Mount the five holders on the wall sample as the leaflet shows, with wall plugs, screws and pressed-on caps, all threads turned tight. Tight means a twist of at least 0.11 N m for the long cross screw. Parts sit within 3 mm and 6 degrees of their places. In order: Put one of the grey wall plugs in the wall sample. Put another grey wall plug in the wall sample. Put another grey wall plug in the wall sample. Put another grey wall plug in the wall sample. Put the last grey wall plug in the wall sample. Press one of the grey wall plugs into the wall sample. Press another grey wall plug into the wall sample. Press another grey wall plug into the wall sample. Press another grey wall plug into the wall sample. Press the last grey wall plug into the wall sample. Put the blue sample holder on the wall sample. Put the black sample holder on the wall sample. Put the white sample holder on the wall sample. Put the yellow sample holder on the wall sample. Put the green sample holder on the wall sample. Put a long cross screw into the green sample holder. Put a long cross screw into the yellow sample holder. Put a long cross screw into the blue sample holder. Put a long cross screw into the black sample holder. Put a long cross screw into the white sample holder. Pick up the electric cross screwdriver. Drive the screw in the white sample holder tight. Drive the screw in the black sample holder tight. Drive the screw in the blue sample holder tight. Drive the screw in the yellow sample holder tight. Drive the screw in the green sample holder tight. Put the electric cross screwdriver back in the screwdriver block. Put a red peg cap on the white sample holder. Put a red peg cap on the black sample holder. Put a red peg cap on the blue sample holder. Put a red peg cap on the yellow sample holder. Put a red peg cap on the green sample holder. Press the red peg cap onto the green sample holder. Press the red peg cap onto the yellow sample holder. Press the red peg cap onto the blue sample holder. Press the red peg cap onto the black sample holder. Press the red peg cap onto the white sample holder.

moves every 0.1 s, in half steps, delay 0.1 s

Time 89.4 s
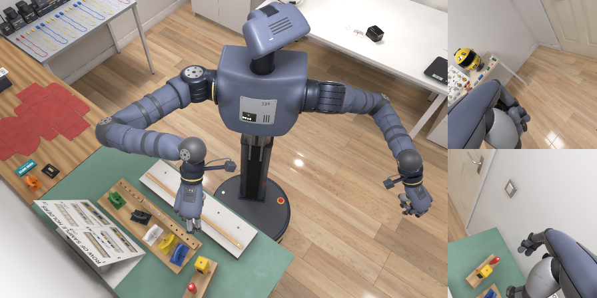C557 R471726333501600505476505403052t515513624i524579626m506581625r490540566l479539559e406695391 L653773353500600500448500585000t521456580i518453624m506456574r490460566l478462560e644743453

R458616509508548498500t500510500i500488500m501488500
R458616509510552496500t500509500i500494500m501488500
R454616509508556494500t500509500i500494500m500495500
R452616507508558494500t500503500m500495500
R452618509508558494500t500503500
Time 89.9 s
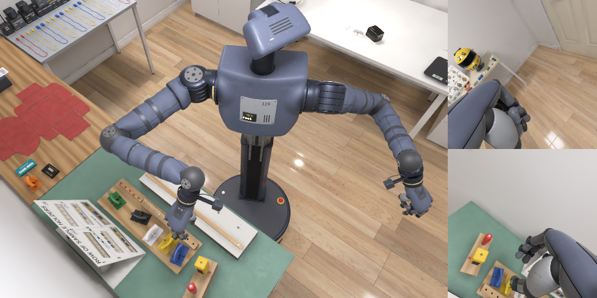C557 R457762335511599511428515432025t515526624i524565626m506567626r490540566l479539559e404710395 L653773353500600500448500585000t521456580i518453624m506456574r490460566l478462560e644743453

R454618509506558492500t500505499i499496499m500496499
R456616509506558490500t500501500i500500499m500499500
R456614511504558490500t500501500
R456616511502556492500i500502500
R454616511502554492500
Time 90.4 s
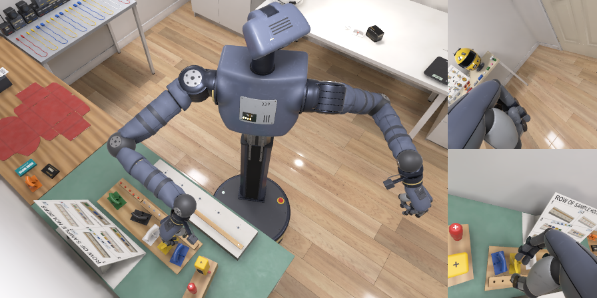C557 R445794338525597505405525480021t515528624i524565625m506565625r490540566l479539559e405725399 L653773353500600500448500585000t521456580i518453624m506456574r490460566l478462560e644743453

R454616511502552490500
R454616511500548490500
R456616511498544492500
R460618511498540494500
R468614507498532496500
